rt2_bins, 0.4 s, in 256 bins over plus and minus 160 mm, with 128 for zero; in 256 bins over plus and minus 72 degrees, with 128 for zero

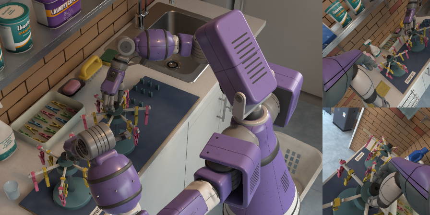R 529 -43 229, 0 0 -100, 2 100 0, 38, tips 15 20 124, 24 73 125, 7 73 125, -10 40 66. L 329 398 449, 0 0 -100, -92 39 0, 90, tips 15 6 124, 23 -99 125, 6 -99 125, -10 -40 66. Base. Camera -263 1072 1477, 35 -65 -68, -88 -48 1

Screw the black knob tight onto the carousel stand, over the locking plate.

0 129 128 127 128 127 125 190 128 134 128 128 121 128 128 121 128 128 128 128 128 128 128 128 128 128 16 128 128 128 128 128 128 128 128 128 128 128 128 128 128 128
